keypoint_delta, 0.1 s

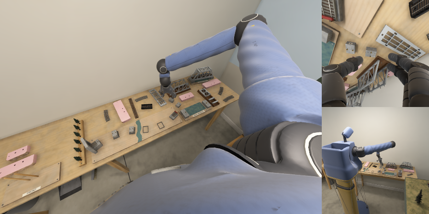R 65 713 683, 14 93 33, -86 -5 51, 65, tips 0 -45 176, 15 43 178, -15 43 178. Base. Head -21 52. Camera 836, 0 79 61, 100 0 0

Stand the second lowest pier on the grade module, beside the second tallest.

R513521521522488493534497511t500499500i500500500m500500500 B500500500 E500500
